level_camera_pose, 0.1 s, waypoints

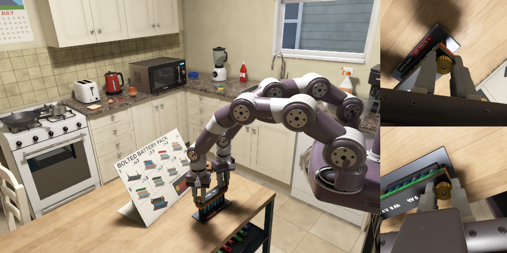R 111 724 1012, 0 100 -1, 88 0 48, 24. L 0 723 908, 0 100 0, -98 0 22, 24. Base. Camera 831, -2 40 92, 100 5 0
R528681503500600499588500548024 L500681477500600500402500522024 B500500500

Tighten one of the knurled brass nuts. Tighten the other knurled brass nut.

R528681503501600499587500549015 L500681477500600500402500522014
